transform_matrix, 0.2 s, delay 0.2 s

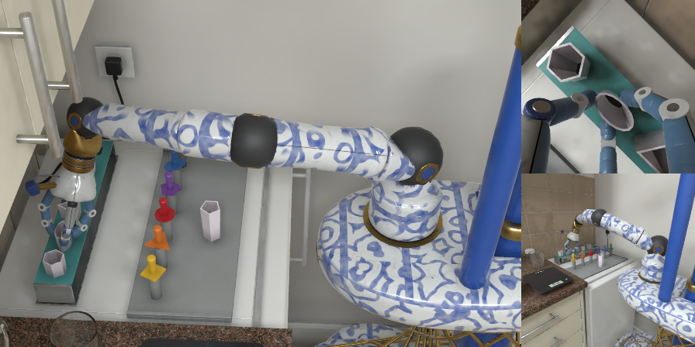R 728 99 939, 25 31 -92, 28 -93 -24, 29, tips 0 -22 147, 20 12 147, -20 12 147. Base. Camera 278 1158 2091, 4 -74 -68, -100 -6 0
matrix: 0.925 0.281 0.254 0.728 0.198 -0.930 0.310 0.099 0.323 -0.237 -0.916 0.939; gripper: 0.029; thumb: 0.000 -0.022 0.147; index: 0.020 0.012 0.147; middle: -0.020 0.012 0.147
base: 0.000 0.000 0.000

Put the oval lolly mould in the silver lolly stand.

matrix: 0.925 0.281 0.255 0.728 0.198 -0.930 0.309 0.099 0.324 -0.235 -0.916 0.935; gripper: 0.014; thumb: 0.000 -0.020 0.146; index: 0.016 0.008 0.145; middle: -0.017 0.011 0.145
